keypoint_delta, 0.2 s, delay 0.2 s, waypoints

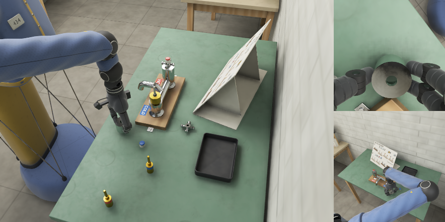R -204 852 757, 0 100 0, -47 0 88, 43, tips 0 -33 176, 15 34 178, -15 33 177. Base. Camera 894, -3 72 69, 100 3 0

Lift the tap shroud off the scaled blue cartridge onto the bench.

R498512500494501514508501488t500526490i500478494m500480494 B500501500
